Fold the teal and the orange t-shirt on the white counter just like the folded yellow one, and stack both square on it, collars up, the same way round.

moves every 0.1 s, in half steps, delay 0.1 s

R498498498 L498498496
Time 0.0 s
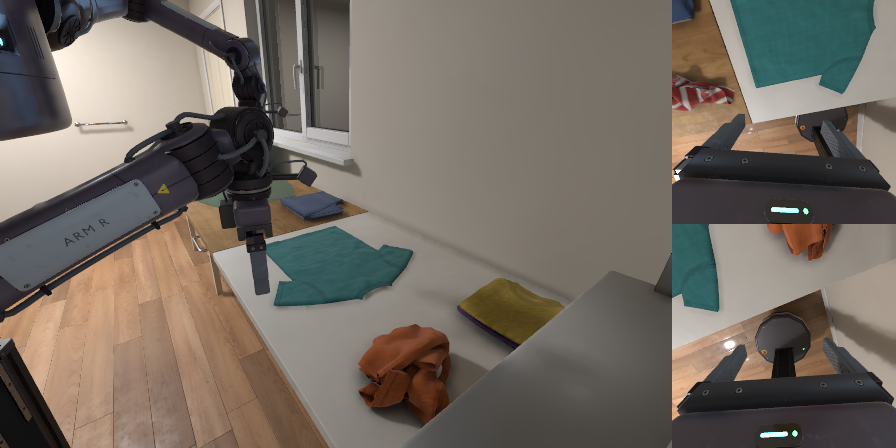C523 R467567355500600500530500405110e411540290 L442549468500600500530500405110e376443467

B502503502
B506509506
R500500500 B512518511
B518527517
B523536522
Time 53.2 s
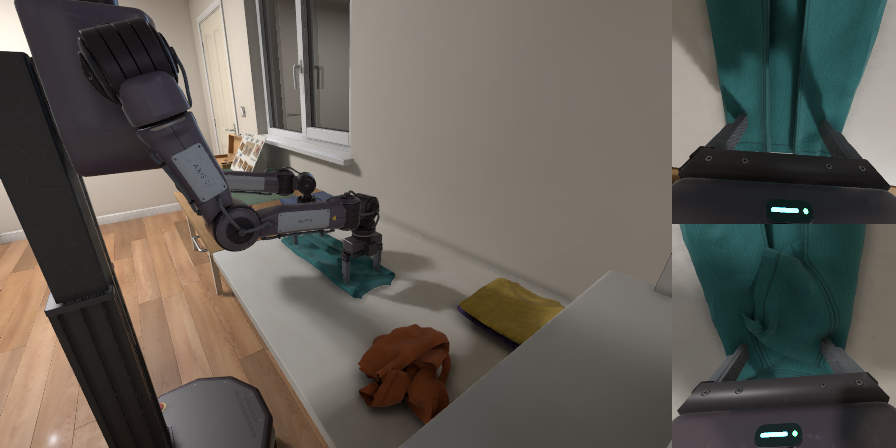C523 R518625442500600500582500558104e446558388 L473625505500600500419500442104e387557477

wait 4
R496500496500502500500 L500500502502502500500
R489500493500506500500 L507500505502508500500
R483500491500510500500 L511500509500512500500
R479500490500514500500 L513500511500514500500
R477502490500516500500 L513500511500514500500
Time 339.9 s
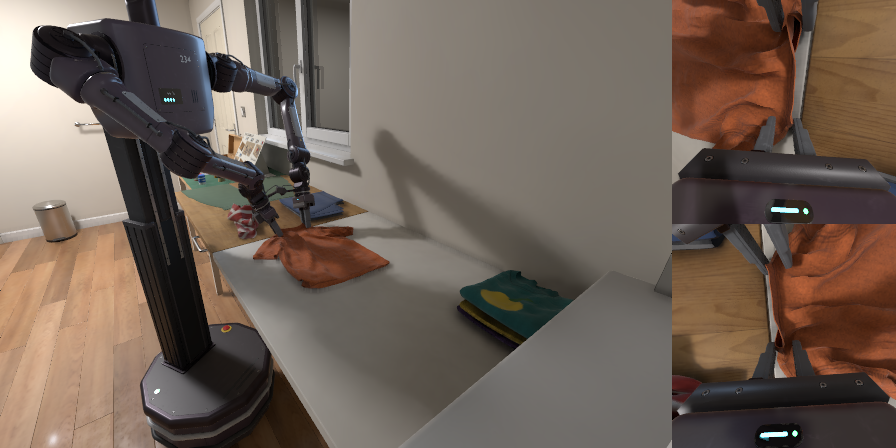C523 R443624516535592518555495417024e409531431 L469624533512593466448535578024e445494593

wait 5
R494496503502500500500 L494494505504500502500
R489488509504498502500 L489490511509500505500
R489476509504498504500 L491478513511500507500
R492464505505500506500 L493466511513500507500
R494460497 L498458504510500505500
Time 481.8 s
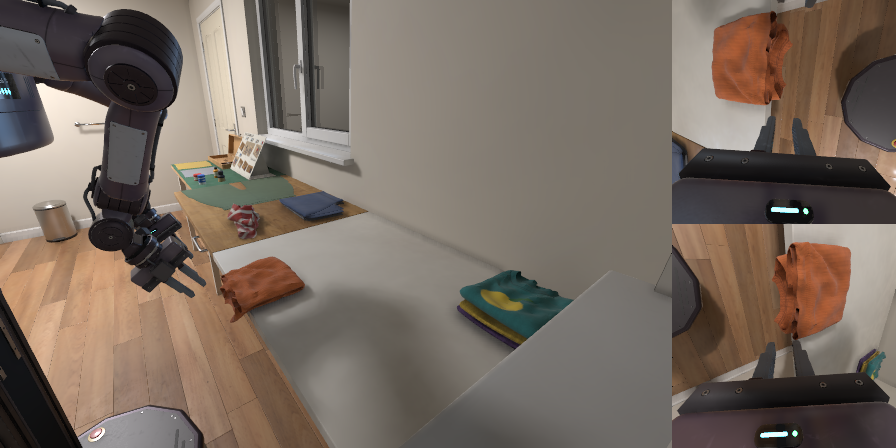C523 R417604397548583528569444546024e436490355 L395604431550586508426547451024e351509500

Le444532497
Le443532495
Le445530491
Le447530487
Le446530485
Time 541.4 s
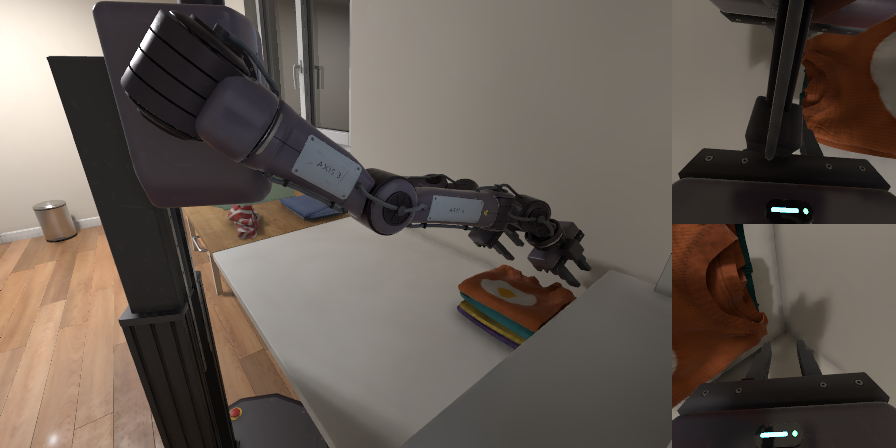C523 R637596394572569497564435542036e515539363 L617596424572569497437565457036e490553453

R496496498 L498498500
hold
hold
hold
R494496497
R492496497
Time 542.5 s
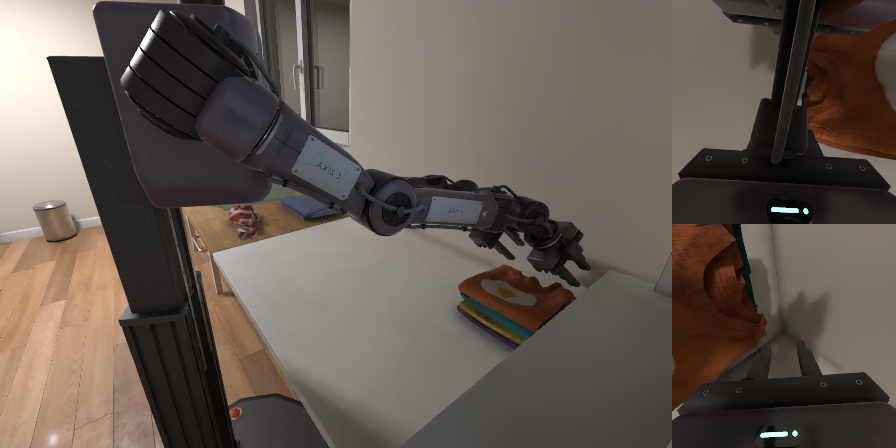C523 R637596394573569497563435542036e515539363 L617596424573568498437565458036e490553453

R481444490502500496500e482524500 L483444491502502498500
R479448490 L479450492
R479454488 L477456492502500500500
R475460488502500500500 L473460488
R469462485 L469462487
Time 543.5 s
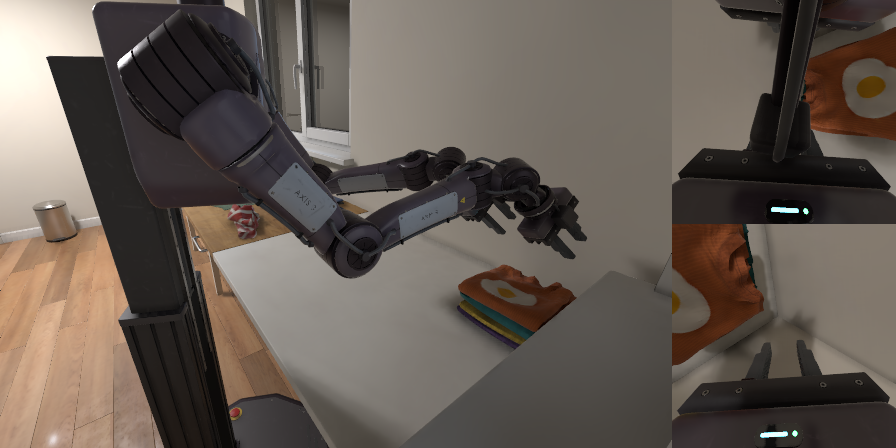C523 R623573387574568500561433541036e501555357 L603573418574567499438567459036e483558458

R456478482502500502500e481516490 L456478484502498502500
R456480484 L454480484
R456482480 L454480484
R454482480500498502500 L452482482500498502500
R452482480502498502500 L450484482502498502500
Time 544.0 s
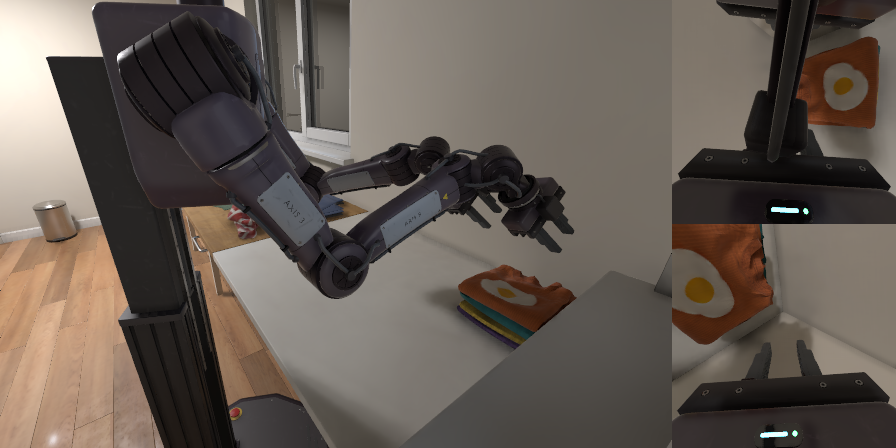C523 R611568383573568501562433541036e496560351 L590568414573568501438567459036e479559462

R452484478 L450486482
R452488478502498500500 L450488484502498500500
R454490482 L452490484
R471494489500500502500e493504489 L471492489
R490498495e500500504 L490498497
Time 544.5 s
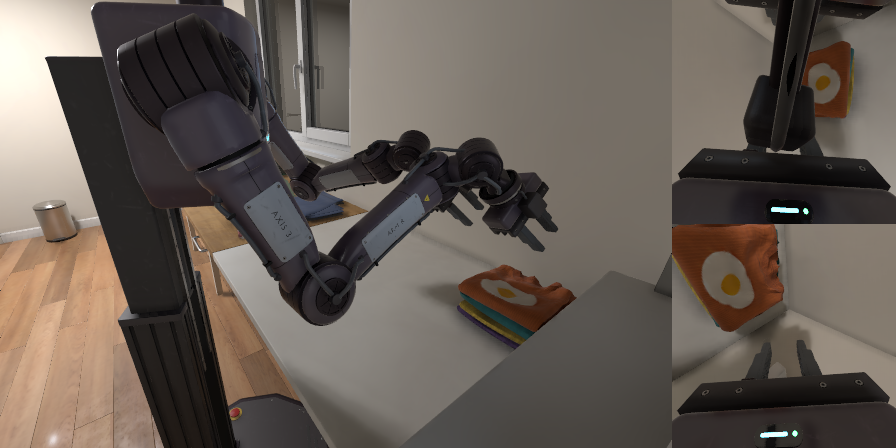C523 R598564378573568504561432541036e490565341 L577564409573568503438567459036e478558468

hold
L500500500500500502500
hold
hold
L496498500
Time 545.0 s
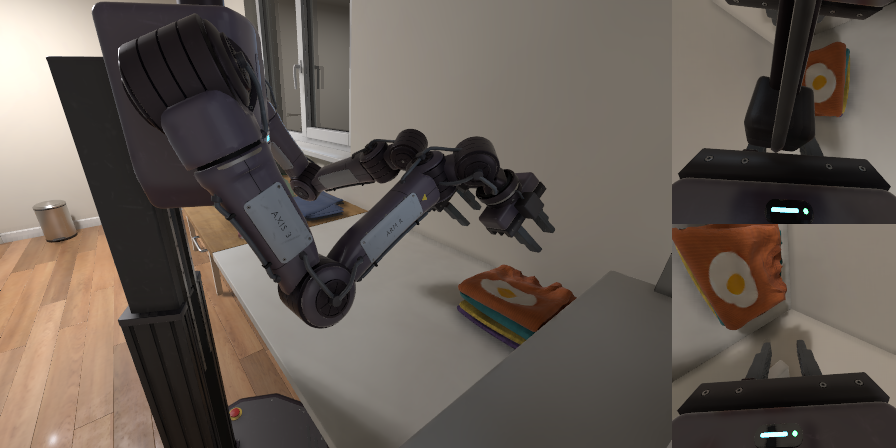C523 R597564377572569503562433541036e490565341 L576564409572569503438567459036e478558468

hold
R498498502
R500498504
hold
L496498500
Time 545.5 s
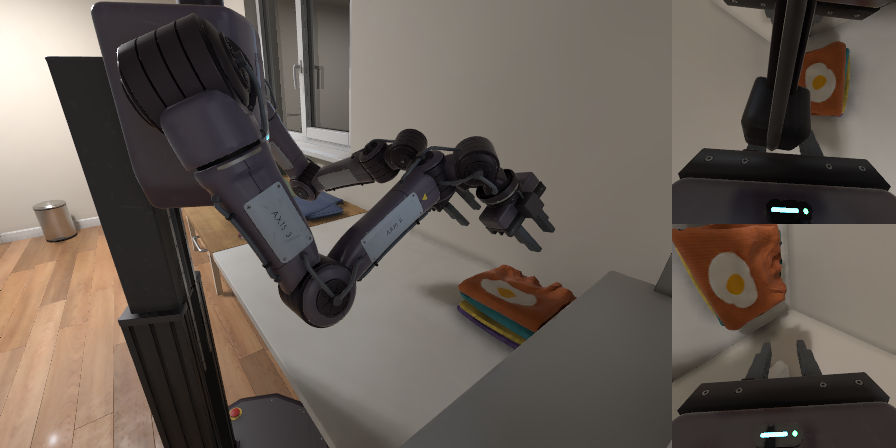C523 R597564377572569503562433541036e491564341 L576564409572569503438567459036e478559468

hold
hold
R483494493502498498540 L483494493502498498540
R471490487504498496540 L471490487504498496540
R464488481504500496540 L465488485504498496540
R464490481504500496537 L465490485504498496540
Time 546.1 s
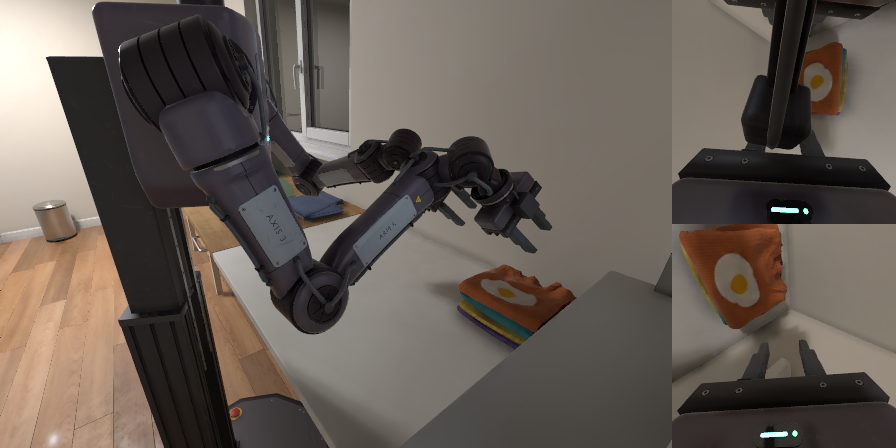C523 R593563376574568505560431540049e488566340 L572563407574567505440569460046e479556472

R464490483504498496500 L465490485504500496527
R466490483504498496500 L465490485506500495500
R466490483504498496500 L465490485
R466490483504498498500 L467490485504498498500
R466488483504500498500 L464490483504498496500
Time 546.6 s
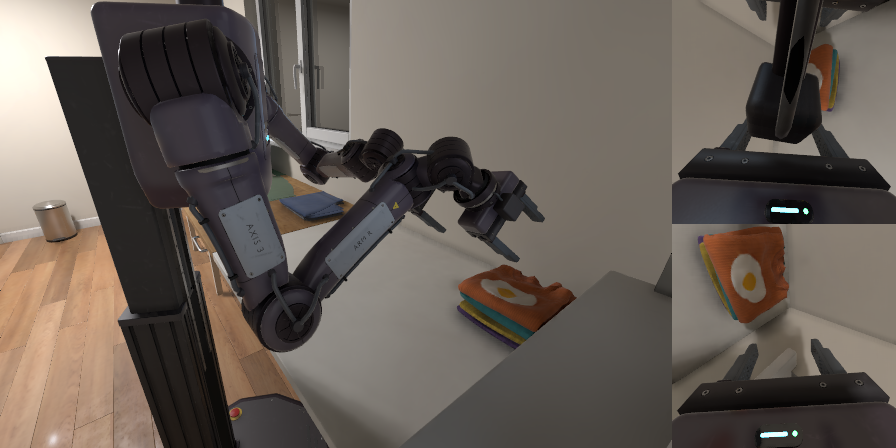C523 R584561371576564509557427539079e478569335 L563561403576565508442572462080e485549478

R469490485504500496500e468506501 L467490485504498496500
R479494492e475506510 L479494492
hold
L498500500
hold
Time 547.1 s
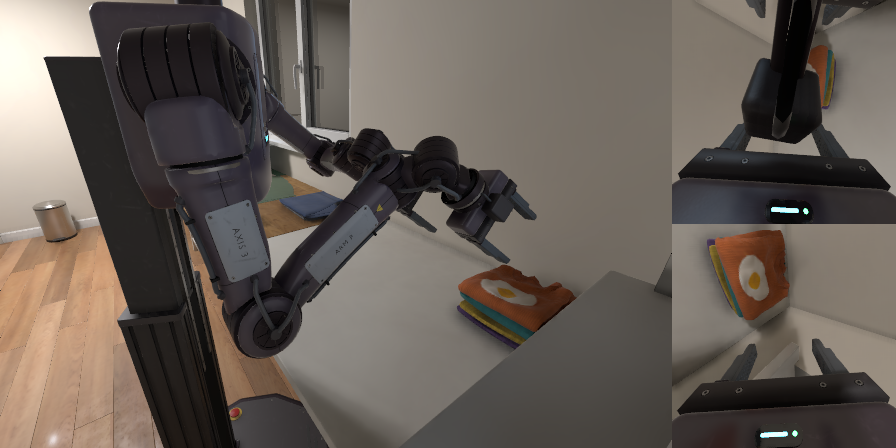C523 R579559368577563510555426537079e472570334 L557559401577562510445575463080e490544480

hold
hold
hold
L496498498
hold
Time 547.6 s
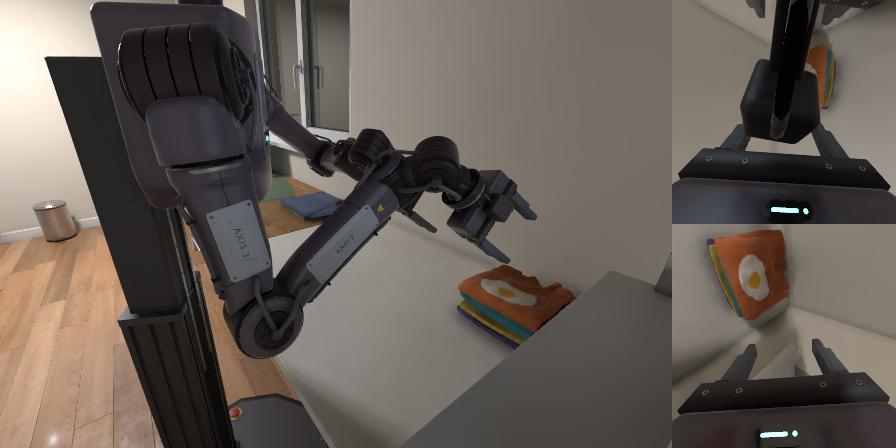C523 R579559368577563510556426537079e472570334 L558559401577563510445574463080e490544479

hold
hold
hold
hold
hold
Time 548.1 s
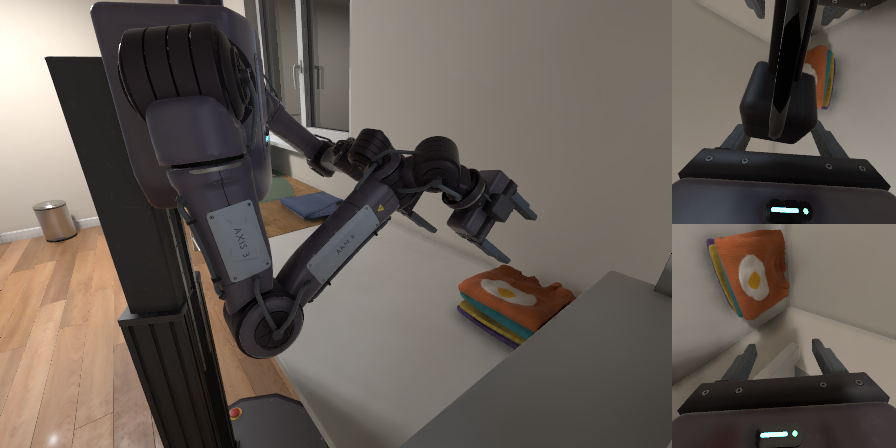C523 R579559368577563510556426537079e472570334 L557559401577563510445574463080e490544479

hold
hold
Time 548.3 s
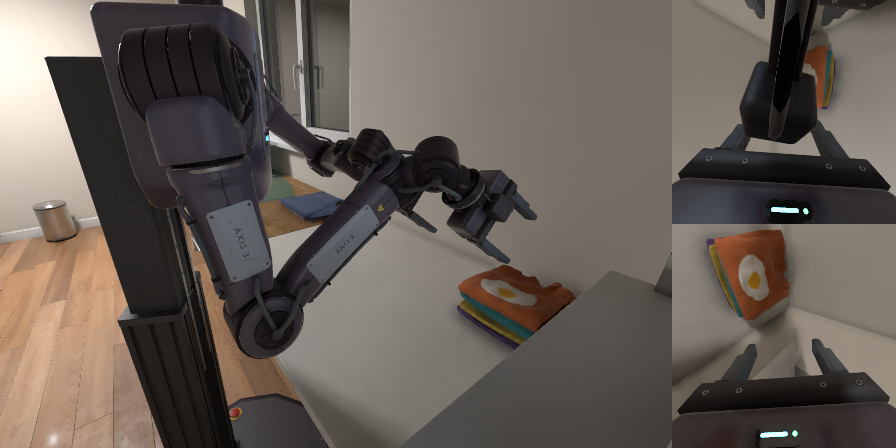C523 R579559368577563510556426537079e472570334 L557559401577563510445574463080e490544479

L498500500
done
